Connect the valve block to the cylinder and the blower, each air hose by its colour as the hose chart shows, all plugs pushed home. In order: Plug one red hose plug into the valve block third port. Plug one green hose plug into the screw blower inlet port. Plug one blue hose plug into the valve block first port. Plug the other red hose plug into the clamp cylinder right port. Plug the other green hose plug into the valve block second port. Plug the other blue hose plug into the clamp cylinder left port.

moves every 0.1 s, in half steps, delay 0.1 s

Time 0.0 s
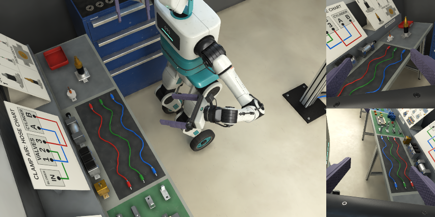C559 R456773541513550414404485477128e413799629 L494790429411532532536505593128e593821444

hold
B500500503
B500500509
B500500518
B500500527
L502500500 B500500536
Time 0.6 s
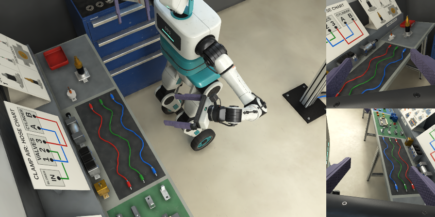C559 R457773538516550415405485473128e411799626 L499790428410533529532505595128e596821446

B500500544
L502500500 B500500552
B500500559
R502500498 B500500564
B500500569
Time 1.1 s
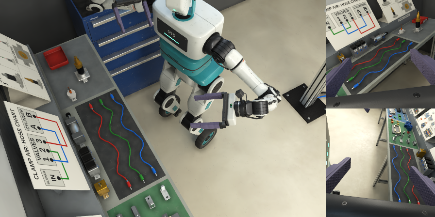C559 R462773523534550421413485453128e398799597 L528790425406532508511505599128e619821465

L502500500 B500500573
B500500577
B500500579
B500500580
B500500579
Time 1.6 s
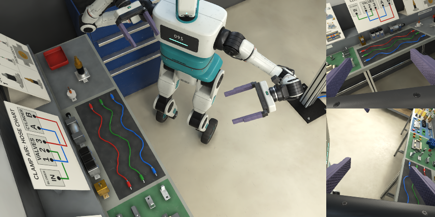C559 R473773507554550433429485431128e391799565 L562790430407532483484505599128e638821489

B500500578
B500500576
B500500573
B500500569
B500500564
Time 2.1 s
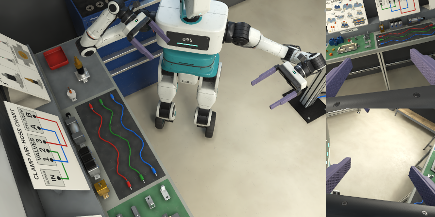C559 R491773493573550453454485412128e396799518 L600790447417532455454505588128e654821531

B500500558
L498500498 B500500551
R498500500 B500500544
B500500536
B500500527
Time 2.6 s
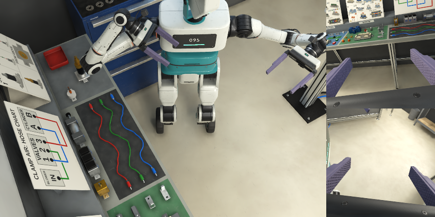C559 R503773487580550468471485405128e405799495 L619790463427532440438505578128e656821555

B500500518
B500500509
R498500500 L498500498 B504500502
B514500500
B527500500
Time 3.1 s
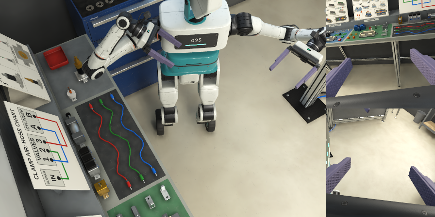C559 R505773485581550470474484405128e407799488 L622790464429532437435505576128e656821557

B539500500
B549500500
B556500500
B560500499
B560500499
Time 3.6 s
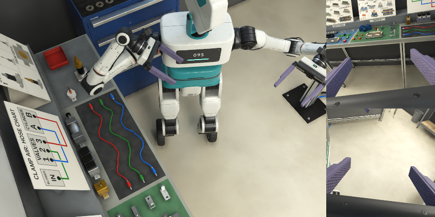C559 R507773457581550470474485405128e409799461 L624790436429532438435505576128e658821530

B558500500
B552500500
B544500500
B533500500
B521500500
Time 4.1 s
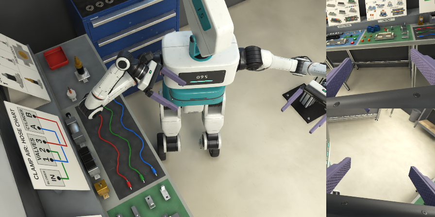C559 R509774429581550470474485404128e411799434 L625790408429533438436505576128e660821503

hold
B501500495
B499500487
B500500477
B500500468
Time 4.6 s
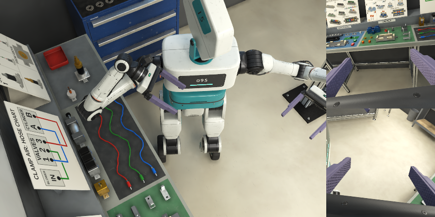C559 R506773429580550467471485406128e409799437 L622790403427532440438505579128e660821496

L498500498 B500500460
B501500452
B501500445
B500500439
R498500502 B500500433
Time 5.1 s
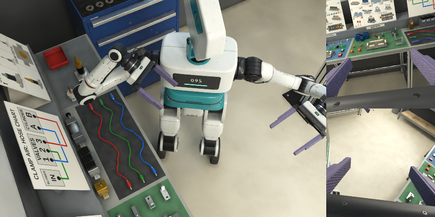C559 R494773435572550452453485413128e399799461 L602790387416533456455505589128e657821471

B500500428
L498500498 B500500425
B500500423
R500500500 B500500421
B500500420
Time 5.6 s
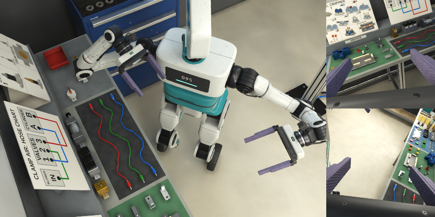C559 R479773447557550435432485428128e395799492 L571790372408533479480505598128e648821442

B500500421
B500500424
B500500427
B500500430
L502500500 B500500435
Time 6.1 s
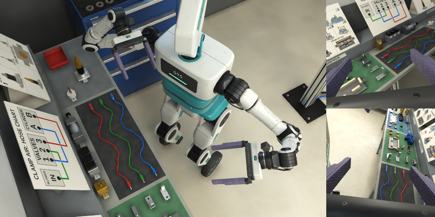C559 R467773464536550421414485451128e400799533 L533790366406533507509505599128e627821410

B500500442
B500500449
B500500456
L502500500 B500500463
B500500472
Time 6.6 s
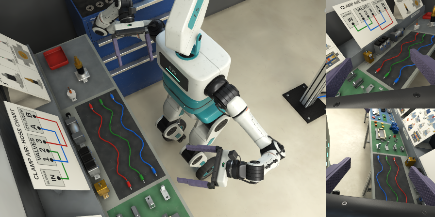C559 R461773478518550415406485471128e412799563 L505790368409533527530505595128e603821389

R502500498 B500500482
L502500500 B500500491
hold
hold
hold
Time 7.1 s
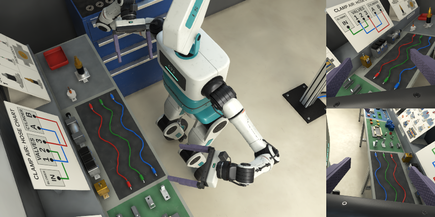C559 R461773480515550415405485474128e415799567 L501790369410532530533505594128e599821387

hold
R496508486502500500460
R492518467504498500460
R487530441508496501460
R481542422510496501460
R477548412510496501460
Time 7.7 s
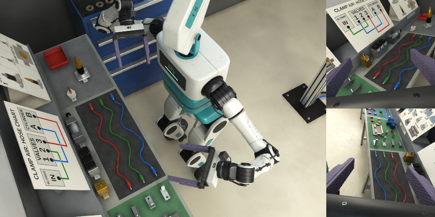C559 R458779471517554418405486471092e412800559 L501790369410533530533505594128e599821387

R477550410510496501460
R479552412510496501473
R479554412510498499500
R477554410508498499500
R477556410508496501500
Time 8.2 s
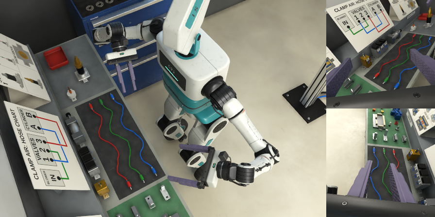C559 R452793446521563425407490466036e411805540 L501790369410533530533505594128e599821387

R479558412508496499500
R482558414506496499500
R482560414504496500500
R482562414504496500500
R482564416504496498500
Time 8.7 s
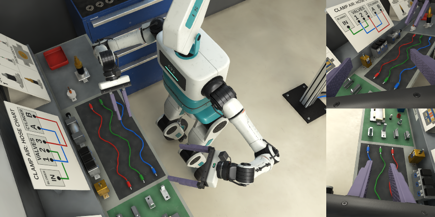C559 R447808424525567430408493461036e413809528 L501790369410533530533505594128e599821387

R484566417502498496500
R484568419500498496500
R486570421500496496500
R489574425498496496500
R491578427495498495500
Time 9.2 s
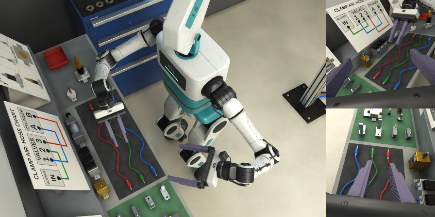C559 R443829400531568434410498456036e420816511 L501790369410533530533505594128e599821387

R492578432493498495500
R495576438493498495500
R496560454493498495500
R499538472494500497500
R499518488
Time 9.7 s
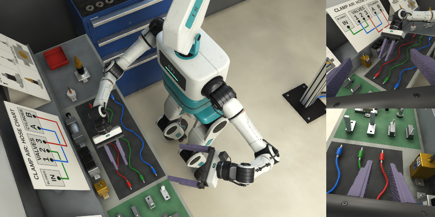C559 R442847385536564432412500453036e427822503 L501790369410533530533505594128e599821387

hold
hold
R498500500500500498500
hold
hold
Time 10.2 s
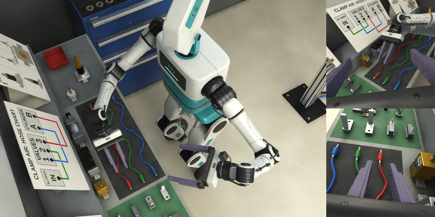C559 R441849383537562431412500453036e428823503 L501790369410532530533505594128e599821387

R505504491498500500496
R512512480
R520526465
R527534452
R527534452
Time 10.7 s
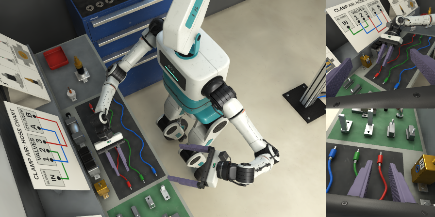C559 R445853378537561430412500453032e433823496 L501790369410532530533505594128e599821387

R522532461500502502500
R515526474
R508518483
R503512492
hold
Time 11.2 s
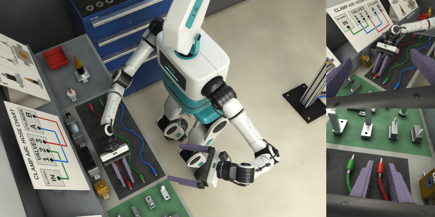C559 R449860369537562430412500453032e438823490 L501790369410532530533505594128e599821387

hold
R500500500500500500468
hold
hold
hold
hold
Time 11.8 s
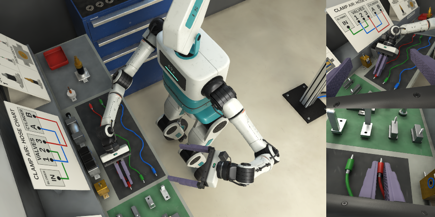C559 R449860369536562430412500453012e438823490 L501790369410532530533505594128e599821387

hold
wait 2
R496488502500506500500e497508508
R491474507500514498500
R484462514500524496500
R476456521498532496500
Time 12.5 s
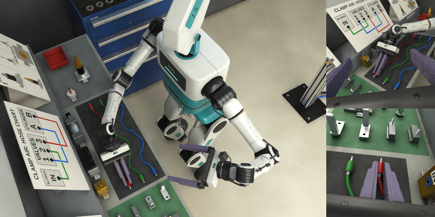C559 R448857370532561428408500460012e435825494 L501790369410532530533505594128e599821387

R473462529498534496500
R470472534499536494500
R468486538499538494500
R467496542499538494500
R465500544499538494500e507534537
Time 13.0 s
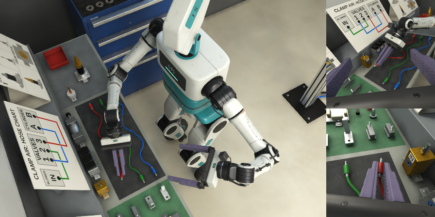C559 R440849380507559420400504494012e430830507 L501790369410532530533505594128e599821387

R465500542499538494500
R465500542500538496500
R463500545500538496500
R465500546499538494500
R467502546500538496500
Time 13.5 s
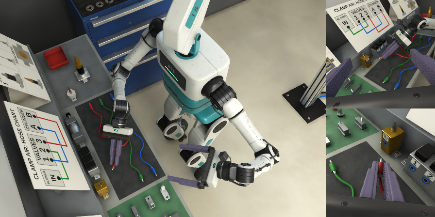C559 R430849392481558421405509530012e434838515 L501790369410532530533505594128e599821387

R467502546500538496500e492500515
R467500546500536496500e446450519
R466500548500536496500e425416515
R466502548501538494500e438414505
R465504542501538492500e459430495
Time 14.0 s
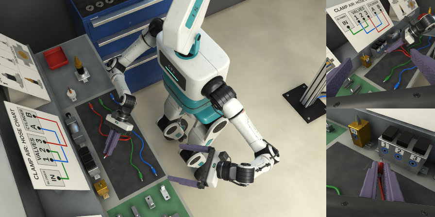C559 R421849405456558432422513561012e422826519 L501790369410532530533505594128e599821387

R466506536499538494500e476448485
R469510524499538494500e491466473
R471512512499536494500e502478466
R478512503500526496500e506486469
R486508498500516498500e507494477
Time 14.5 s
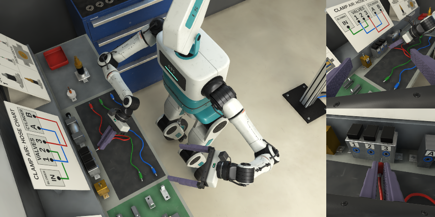C559 R412851412439561449448517584012e420817513 L501790369410532530533505594128e599821387

R494504499500508500500e505498487
hold
R500500500
hold
R498500500
R493502495
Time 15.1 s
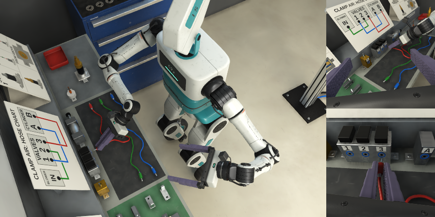C559 R411852412436561453452517586012e420816511 L501790369410532530533505594128e599821387

R487502492e496486497
R485500492e492478497
R485500492e492478497
R483500492e494480497
R481498492500502500500e496482497
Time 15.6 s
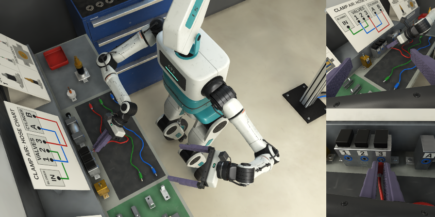C559 R407852410436561453452517586012e419812510 L501790369410532530533505594128e599821387

R473498489498502504500e496482497
R467496490499502506500e496482497
R465496490497504506500e496482497
R463496490e496484498
R467494494497504506500e498486496
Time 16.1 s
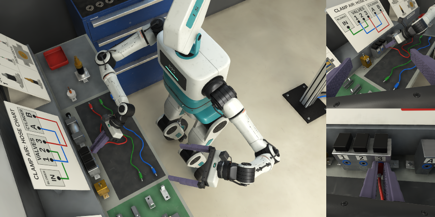C559 R405852409436561453453517586012e418807509 L501790370410532530533505594128e599821387

R467496494e498484496
R475496495497502504500
R483498496498502502500
R494498499500500500500
R504500502500500500500
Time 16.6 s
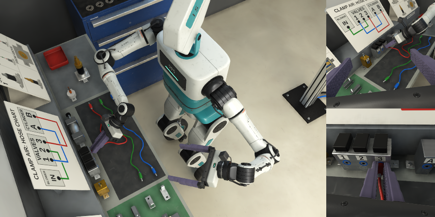C559 R405852409437561453452517586012e417805509 L501790369410532530533505594128e599821387

R504500502500500500500
R504500502
hold
hold
hold
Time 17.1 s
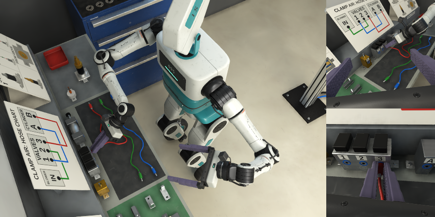C559 R405852409436561453453517586012e417805509 L501790369410532530533505594128e599821387

R502500500500500498513
R498500498
hold
hold
hold
hold
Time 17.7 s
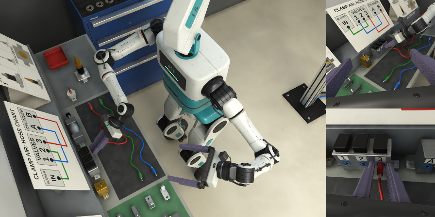C559 R404852408437562453453518586025e417805509 L501790369410532530533505594128e599821387

hold
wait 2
R504486502500496502511
R512470503502490502500
R524460501504480500500
R534462498506472499500
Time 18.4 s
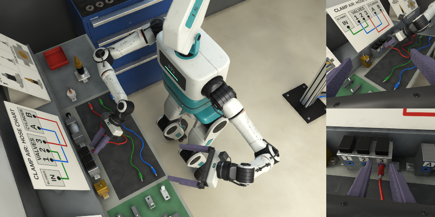C559 R407847409441562449446516582036e416802511 L501790369410532530533505594128e599821387

R539478493508468499500
R541492487510466499500
R541500485512464497500
R543502487510464497500e495480507
R543504487508466499500
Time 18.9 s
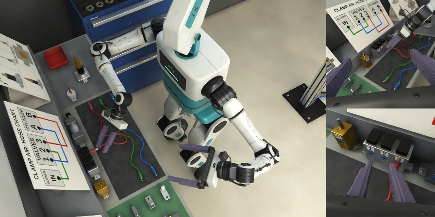C559 R419844406460568438422511562036e413797515 L501790369410532530533505594128e599821387

R545506487508466499500
R545506487506464499500
R545504487504464502500
R545504487502464502500
R547506486500464502500
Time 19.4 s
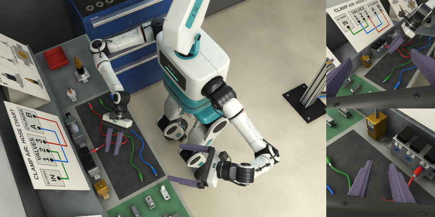C559 R430845402479571433407507536036e413795516 L501790369410532530533505594128e599821387

R547506486498464502500e498492502
R547506486498464502500
R547506486498464502500
R549508488496464502500
R547508488494466503500
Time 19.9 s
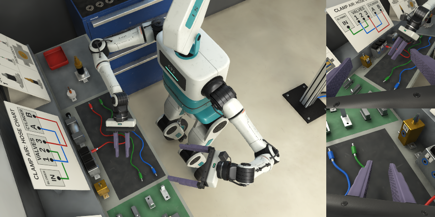C559 R444847398504569428400504499036e413794516 L501790369410532530533505594128e599821387

R547508488492466503500
R547508488492466503500
R541508489492468503500
R531504492492476503500
R520502496494486503500
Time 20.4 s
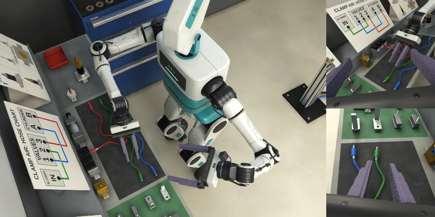C559 R455849395523565427405500470036e414796514 L501790369410532530533505594128e599821387

R510502497498492500500
hold
R500500500
hold
R500500500500500500496
R503506492
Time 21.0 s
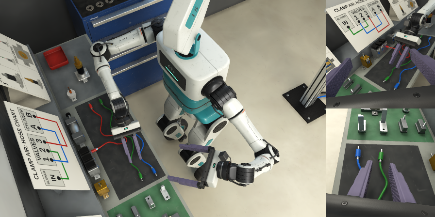C559 R457849394526564428406500466036e414797513 L501790369410532530533505594128e599821387

R508514481
R514526464500502500500e516508466
R518532451
R518534451
R515532458
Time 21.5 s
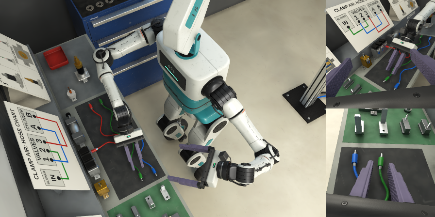C559 R461856384526564428406500467032e419800503 L501790369410532530533505594128e599821387

R509524471
R504518483
R501512494
hold
hold
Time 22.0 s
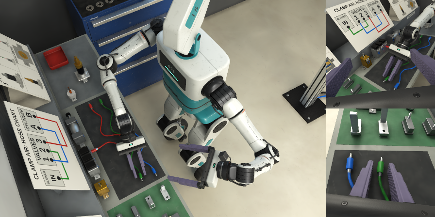C559 R462860380525564427406500467032e422803499 L501790369410532530533505594128e599821387

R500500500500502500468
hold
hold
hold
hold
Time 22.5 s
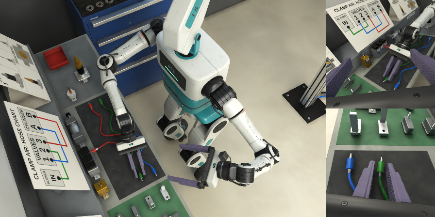C559 R462860380525564427405500468013e422803499 L501790369410532530533505594128e599821387

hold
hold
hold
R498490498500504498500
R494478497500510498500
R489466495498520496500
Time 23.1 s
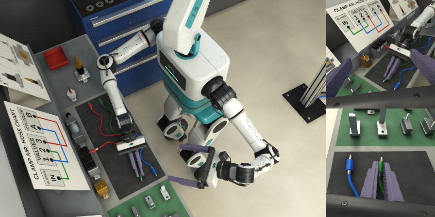C559 R462859380524564427405501470011e422803499 L501790369410532530533505594128e599821387

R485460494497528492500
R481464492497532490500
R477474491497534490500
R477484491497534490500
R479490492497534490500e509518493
